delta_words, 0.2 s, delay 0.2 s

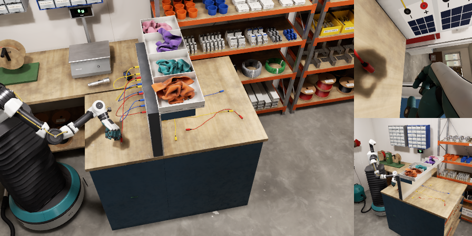R -442 1603 1302, -14 81 -57, 94 -8 -34, 8, tips 17 30 107, 18 63 108, 6 43 74, -10 40 66, -21 39 60. Base. Camera 1691, -2 73 68, 100 3 0

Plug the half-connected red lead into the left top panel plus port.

R right 0 tipaway 0 close 1t500500500i500499500m500500500r500500499l500500500 B527496524
